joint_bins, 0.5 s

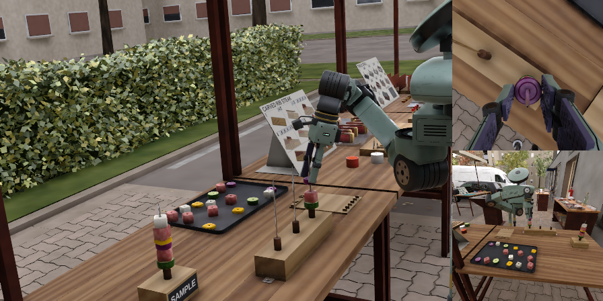R joints 45 113 -46 134 -58 94 66, 474 174 999, 24 17 -96, 57 -82 0, 34. Torso joints 560. Base. Camera -79 1475 1437, 52 -82 -24, -86 -51 -9

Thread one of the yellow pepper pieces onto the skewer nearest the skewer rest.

129 124 121 137 121 122 130 102 128 128 128 128
